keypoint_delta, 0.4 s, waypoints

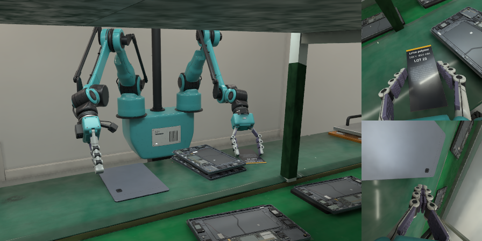R -247 344 864, 31 71 -63, 32 -71 -63, 0. L 263 385 1125, 8 74 -67, -99 0 -11, 81. Camera 403, 0 22 97, 100 0 0

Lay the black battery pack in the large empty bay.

R500501499 L489461496514501499496500502
